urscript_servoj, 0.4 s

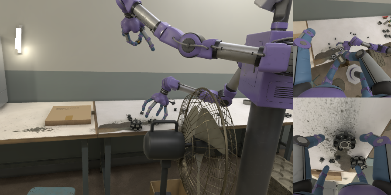R joints 8 28 98 63 -99 -34, 615 -402 827, 38 8 -92, 32 92 22, 149, tips 0 -85 179, 85 1 179, 0 84 179, -84 0 179. L joints 89 -20 35 95 -134 146, 697 -171 1350, -9 -70 -71, -52 -57 63, 12, tips 0 16 177, 116 0 177, 0 -16 177, -116 0 177. Camera 418 1075 1342, 16 -96 -25, -98 -18 5
servoj([0.1475, 0.4915, 1.7055, 1.0939, -1.7284, -0.5945]) # right
rq_move(60) # right
set_thumb([0.000, -0.085, 0.179]) # right
set_index([0.085, 0.001, 0.179]) # right
set_middle([0.000, 0.084, 0.179]) # right
set_ring([-0.084, 0.000, 0.179]) # right
servoj([1.5498, -0.3439, 0.6173, 1.6588, -2.3405, 2.5459]) # left
rq_move(239) # left
set_thumb([0.000, 0.016, 0.177]) # left
set_index([0.116, 0.000, 0.177]) # left
set_middle([0.000, -0.016, 0.177]) # left
set_ring([-0.116, 0.000, 0.177]) # left

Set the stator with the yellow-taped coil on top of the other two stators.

servoj([0.3220, 0.3840, 1.5438, 1.1643, -2.1351, -0.6240]) # right
rq_move(59) # right
set_thumb([0.000, -0.084, 0.179]) # right
set_middle([0.000, 0.085, 0.179]) # right
set_ring([-0.085, 0.000, 0.179]) # right
servoj([1.5493, -0.3439, 0.6183, 1.6600, -2.3411, 2.5468]) # left
rq_move(254) # left
set_thumb([-0.001, -0.010, 0.159]) # left
set_middle([-0.001, 0.018, 0.152]) # left
